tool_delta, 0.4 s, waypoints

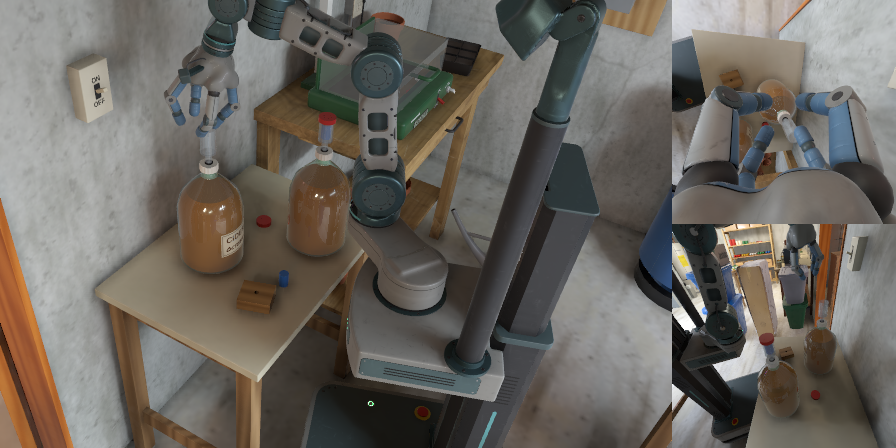R -213 680 1133, -25 97 1, -34 -10 93, 48, tips 0 -33 157, 33 0 157, 0 34 157, -34 0 158. Base. Camera 1149, 6 63 77, 100 -9 0

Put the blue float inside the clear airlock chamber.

R493455569502512511499t500499500i500500500m500500500r500500500 B500500500
